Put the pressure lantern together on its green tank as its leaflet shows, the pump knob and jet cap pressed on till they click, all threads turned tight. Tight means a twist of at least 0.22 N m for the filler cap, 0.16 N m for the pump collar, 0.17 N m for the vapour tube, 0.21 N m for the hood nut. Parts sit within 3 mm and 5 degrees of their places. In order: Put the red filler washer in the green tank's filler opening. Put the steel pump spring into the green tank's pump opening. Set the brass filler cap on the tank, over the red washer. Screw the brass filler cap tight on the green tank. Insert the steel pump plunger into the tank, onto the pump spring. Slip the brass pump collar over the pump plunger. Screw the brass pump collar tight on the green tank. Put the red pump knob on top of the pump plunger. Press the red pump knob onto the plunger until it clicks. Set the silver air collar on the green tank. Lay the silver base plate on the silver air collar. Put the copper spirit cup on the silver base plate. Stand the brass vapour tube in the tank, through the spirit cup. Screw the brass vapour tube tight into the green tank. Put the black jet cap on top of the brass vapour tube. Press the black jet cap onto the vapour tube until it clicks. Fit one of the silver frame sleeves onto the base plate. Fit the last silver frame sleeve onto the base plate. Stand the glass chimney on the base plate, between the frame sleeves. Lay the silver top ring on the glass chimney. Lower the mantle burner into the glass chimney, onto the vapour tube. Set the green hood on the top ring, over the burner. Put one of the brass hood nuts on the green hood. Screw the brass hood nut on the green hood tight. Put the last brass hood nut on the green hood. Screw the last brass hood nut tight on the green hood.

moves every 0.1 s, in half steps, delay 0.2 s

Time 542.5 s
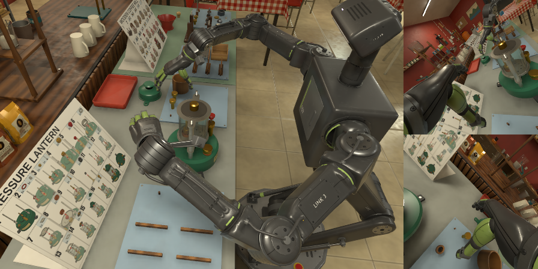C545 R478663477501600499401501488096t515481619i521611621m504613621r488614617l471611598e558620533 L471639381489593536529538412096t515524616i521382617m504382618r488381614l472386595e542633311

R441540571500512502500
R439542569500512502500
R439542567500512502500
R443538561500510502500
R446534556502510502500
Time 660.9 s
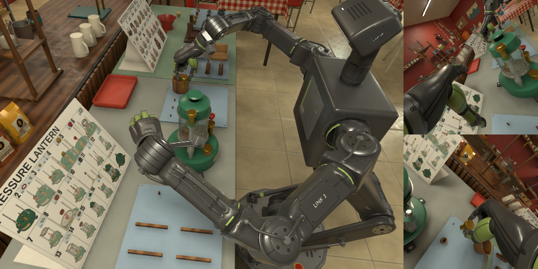C545 R487648475499600502400499500012t516528624i516565625m507545563r490543556l478541551e560612533 L471639381489593536529538412096t515524616i521382617m504382618r488381614l472386595e541633311

R527440440500496500500
R525440440502496500500e479456462
R525442442500494500500
R522454450500496500500
R519470460500496500500
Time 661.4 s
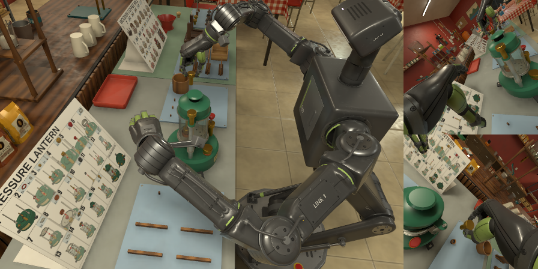C545 R494632458499600502400499495012t516527624i516565625m507545563r490543556l478541551e553602524 L471640381489593536529538412096t515524616i521382617m504382618r488381614l472386595e542633311

R516492469t502514496i501486496
R512510477500498500500
R507518487
R504516498
R502508502
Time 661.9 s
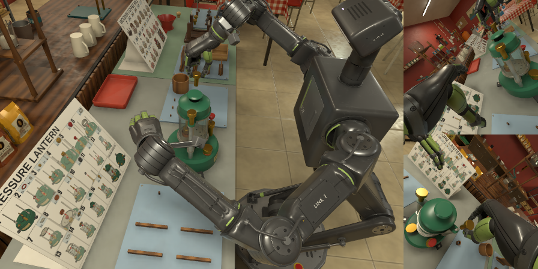C545 R499625445499600503400499491012t516528624i515565625m507545563r490543556l478541551e549597517 L471640381489593536529538412096t515524616i521382617m504382618r488381614l472386595e542633311

hold
R502498502
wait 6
R504498504
hold
hold
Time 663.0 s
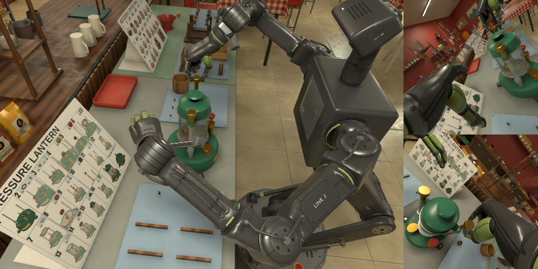C545 R499628445499600502400499491012t517528624i515565625m507545563r490543556l478541551e549598517 L471640381489593536529538412096t515524616i521382617m504382618r488381614l472386595e542633311

R502498502t500514496
hold
hold
R502498504498500498500
R502500504498500496500
